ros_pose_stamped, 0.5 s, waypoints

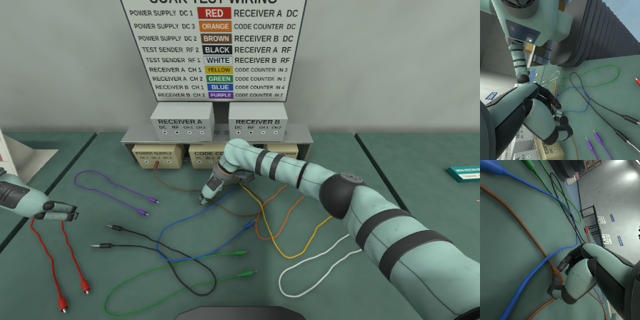R 483 109 5, 21 27 -94, -78 62 0, 4, tips 15 26 91, 15 48 92, 5 36 62. L 332 353 201, 32 -12 -94, 34 94 -1, 8, tips 14 -24 90, 15 -55 92, 5 -36 62. Base. Head 0 39. Camera 152 2 553, 68 0 -73, 0 -100 0
right_pose: {position: {x: 0.4828, y: 0.1092, z: 0.0051}, orientation: {x: -0.427, y: 0.887, z: 0.077, w: 0.158}}
right_gripper: {position: 0.0039}
right_thumb: {thumb_x: 0.0148, thumb_y: 0.0257, thumb_z: 0.0911}
right_index: {index_x: 0.0155, index_y: 0.0480, index_z: 0.0922}
right_middle: {middle_x: 0.0054, middle_y: 0.0363, middle_z: 0.0623}
left_pose: {position: {x: 0.3323, y: 0.3530, z: 0.2011}, orientation: {x: 0.172, y: 0.969, z: -0.034, w: 0.172}}
left_gripper: {position: 0.0082}
left_thumb: {thumb_x: 0.0144, thumb_y: -0.0245, thumb_z: 0.0903}
left_index: {index_x: 0.0148, index_y: -0.0546, index_z: 0.0918}
left_middle: {middle_x: 0.0048, middle_y: -0.0360, middle_z: 0.0618}
base: {forward: 0.0000, left: 0.0000, turn_left: 0.000}
head: {pan: 0.000, tilt: 0.681}

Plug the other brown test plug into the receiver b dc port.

right_pose: {position: {x: 0.4828, y: 0.1094, z: 0.0161}, orientation: {x: -0.427, y: 0.887, z: 0.077, w: 0.158}}
right_gripper: {position: 0.0002}
right_thumb: {thumb_x: 0.0153, thumb_y: 0.0330, thumb_z: 0.0870}
right_index: {index_x: 0.0169, index_y: 0.0418, index_z: 0.0884}
right_middle: {middle_x: 0.0055, middle_y: 0.0364, middle_z: 0.0577}
left_pose: {position: {x: 0.3323, y: 0.3530, z: 0.2010}, orientation: {x: 0.172, y: 0.969, z: -0.034, w: 0.172}}
left_thumb: {thumb_x: 0.0148, thumb_y: -0.0246, thumb_z: 0.0903}
left_index: {index_x: 0.0144, index_y: -0.0550, index_z: 0.0916}
left_middle: {middle_x: 0.0052, middle_y: -0.0362, middle_z: 0.0615}
base: {forward: 0.0000, left: -0.0001, turn_left: 0.000}
